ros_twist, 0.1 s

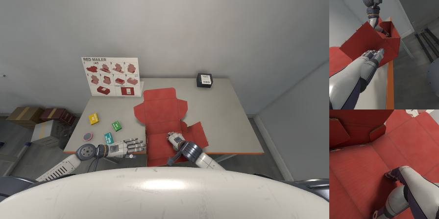R 321 -53 796, 2 1 -100, 86 51 2, 96, tips 15 -12 123, 21 104 125, 4 106 125, -13 107 121, -28 104 103. L 265 212 812, 7 -21 -97, -29 93 -22, 33, tips 56 -104 75, 27 -144 96, 10 -160 92, -18 -145 97, -40 -123 85. Base. Head 0 56. Camera 116 0 1497, 56 0 -83, 0 -100 0

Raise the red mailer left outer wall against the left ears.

right_twist: {linear: {x: 0.000, y: 0.000, z: 0.000}, angular: {x: 0.00, y: 0.00, z: 0.00}}
right_gripper: {position: 0.096}
right_thumb: {thumb_x: 0.002, thumb_y: 0.000, thumb_z: 0.010}
right_index: {index_x: 0.000, index_y: 0.000, index_z: 0.000}
right_middle: {middle_x: 0.000, middle_y: 0.000, middle_z: 0.000}
right_ring: {ring_x: 0.000, ring_y: 0.000, ring_z: 0.000}
right_little: {little_x: 0.000, little_y: 0.000, little_z: 0.000}
left_twist: {linear: {x: -0.016, y: -0.005, z: 0.027}, angular: {x: 0.08, y: 0.01, z: 0.12}}
left_gripper: {position: 0.030}
left_thumb: {thumb_x: 0.000, thumb_y: 0.000, thumb_z: 0.000}
left_index: {index_x: 0.000, index_y: 0.000, index_z: 0.000}
left_middle: {middle_x: 0.000, middle_y: 0.000, middle_z: 0.000}
left_ring: {ring_x: 0.000, ring_y: 0.000, ring_z: 0.000}
left_little: {little_x: 0.000, little_y: 0.000, little_z: 0.000}
cmd_vel: {linear: {x: 0.000, y: 0.000}, angular: {z: 0.00}}
head: {pan: 0.00, tilt: 0.00}
